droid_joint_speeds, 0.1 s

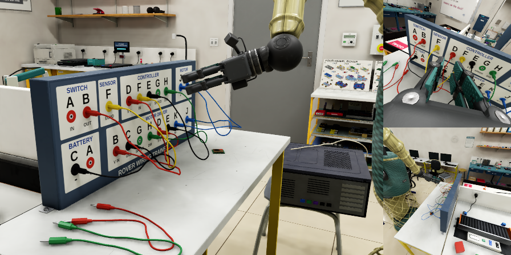R joints 140 10 48 139 31 71 139, 617 82 1116, 91 24 -33, 26 -97 1, 24. Torso joints 636. Camera 224 888 1233, 42 -87 -25, -90 -44 1

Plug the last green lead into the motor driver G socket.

[-0.09, -0.39, 0.27, -0.19, 0.14, 0.02, 0.06, 0.79, 0.004]
